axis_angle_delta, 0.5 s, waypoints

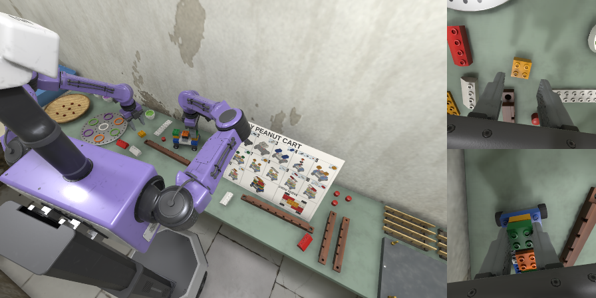R 536 -37 94, -1 1 -100, -98 -20 1, 31. L 491 273 81, 0 0 -100, 93 -36 0, 46. Base. Camera -83 -431 896, 57 22 -79, 35 -94 0

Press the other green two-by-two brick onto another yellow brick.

right position: 0.0 0.0 -1.3; rotation: -0.02 -0.98 -0.21 0.1; gripper: 0.0
left position: 0.0 0.2 -5.4; rotation: -0.57 -0.67 0.48 0.1
base: 0.0 0.0 0.0
